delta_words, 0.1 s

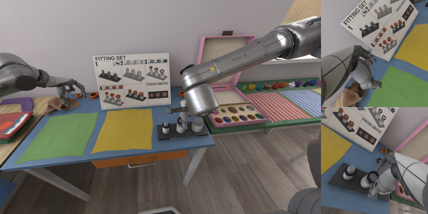R 101 412 361, 0 100 0, 4 0 100, 25, tips 15 21 123, 17 78 124, 7 47 75, -11 44 66. L -420 367 460, 0 100 0, -38 0 -93, 67, tips 12 -10 134, 26 -93 136, 7 -93 135, -11 -44 71. Base. Head -8 42. Camera 1250, 0 67 74, 100 0 0

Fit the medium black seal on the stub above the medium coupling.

R down 3 close 1t500501500i500499499m500500500r500500500 L right 0t499500500i500500500m500500500r500499499 B500500500 E501500
